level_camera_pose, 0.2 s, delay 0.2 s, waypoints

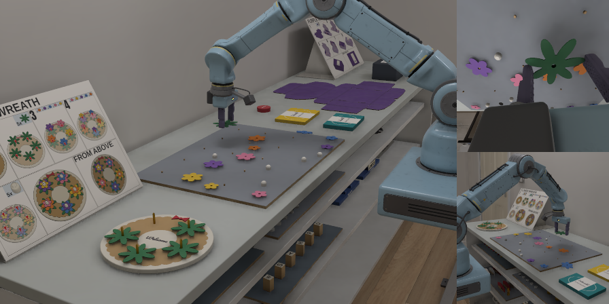R -30 474 1571, -4 100 1, 35 0 94, 65. Base. Camera 563, -1 34 94, 100 3 0
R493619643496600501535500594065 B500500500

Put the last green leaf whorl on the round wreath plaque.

R492619618496600501535500594057 B500501500
